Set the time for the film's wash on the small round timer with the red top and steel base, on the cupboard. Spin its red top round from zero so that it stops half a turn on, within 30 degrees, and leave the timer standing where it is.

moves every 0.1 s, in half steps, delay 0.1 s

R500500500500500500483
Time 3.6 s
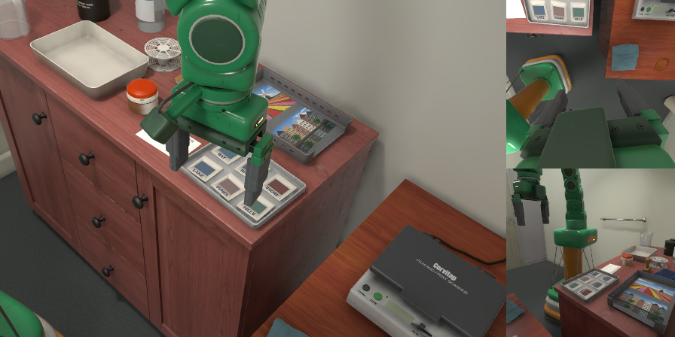C545 R503618359501600499588499452094e451507366

R494504510500496500500
R489508526500490500500
R481514549500480500500
R472520571500472500500
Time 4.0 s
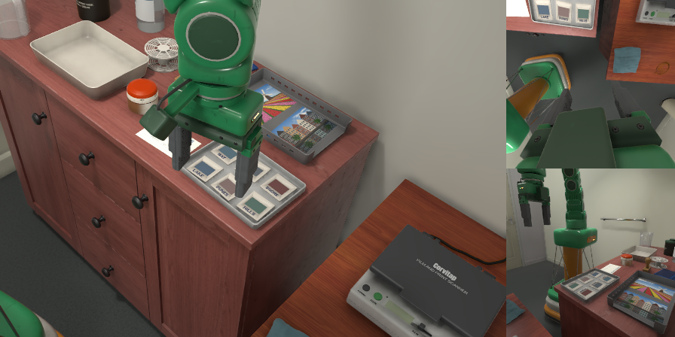C545 R501620363501600499590499457077e450507367

R468524588500466500500
R462528595501462502500
R462530598501462502500
R463530597502462499500
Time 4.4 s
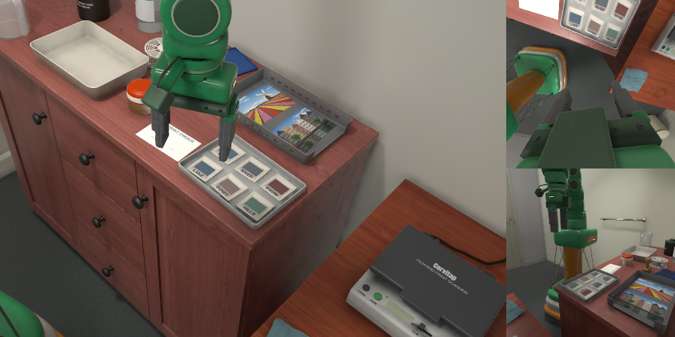C545 R493626383500600499598499483077e448508379

R461530596503462501500
R461532596501462502500
R463532597500462500500
R462532595503462501500
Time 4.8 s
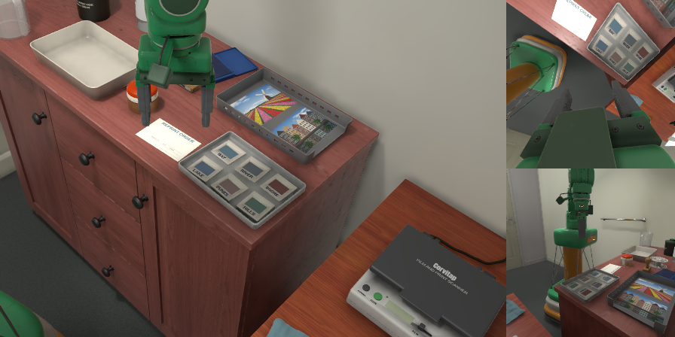C545 R484633407501600499599499515077e446511397

R462532595503462501500
R462534595501462502500
R462536595501462502500
R462536595501462502500
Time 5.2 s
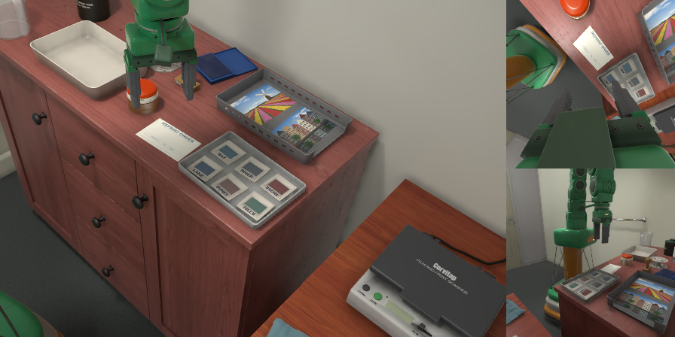C545 R477640425500600499592500539077e445514408

R462536595502462499500e491526580
R463536592502462499500
R467534583503466501500
R473530573503470501500
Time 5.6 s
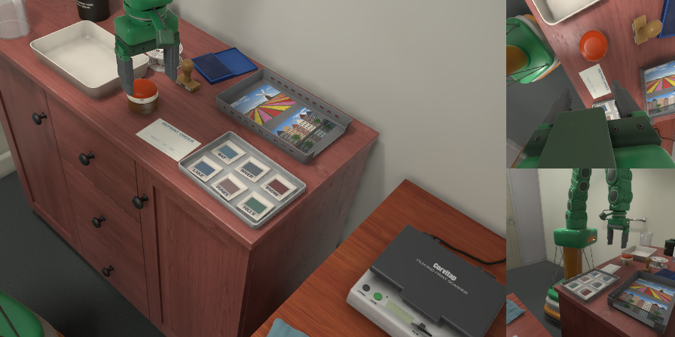C545 R469648446500600499577500564077e443520425

R478524557500476500500
R484516538500484500500
R493508520503492501500
hold
